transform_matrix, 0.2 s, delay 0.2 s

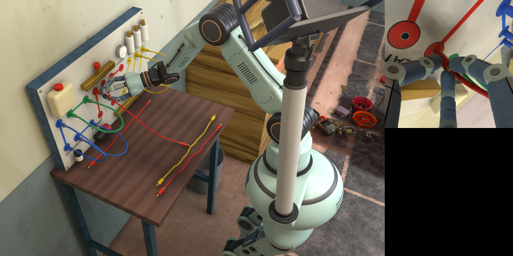R 656 78 1060, 74 63 -23, -67 70 -25, 9, tips 0 -18 147, 9 4 145, -9 4 145. Base. Camera -132 911 1948, 32 -64 -70, -89 -45 1
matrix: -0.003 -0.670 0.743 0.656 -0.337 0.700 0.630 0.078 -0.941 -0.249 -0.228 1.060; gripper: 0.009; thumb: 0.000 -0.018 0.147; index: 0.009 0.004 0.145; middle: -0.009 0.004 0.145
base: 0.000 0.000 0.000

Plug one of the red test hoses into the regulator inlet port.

matrix: -0.003 -0.670 0.742 0.659 -0.336 0.699 0.631 0.077 -0.942 -0.248 -0.227 1.062; gripper: 0.000; index: 0.001 0.001 0.141; middle: -0.001 0.000 0.141
